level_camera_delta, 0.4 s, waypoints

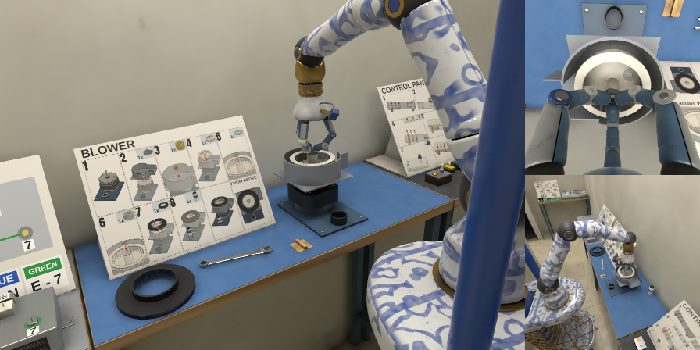R 107 361 988, 1 100 0, -100 1 -1, 8, tips 0 -12 132, 11 6 132, -10 6 131. Base. Camera 1351, -3 39 92, 100 7 0

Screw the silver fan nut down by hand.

R500500499499395501492t500505496i493496495m506495495
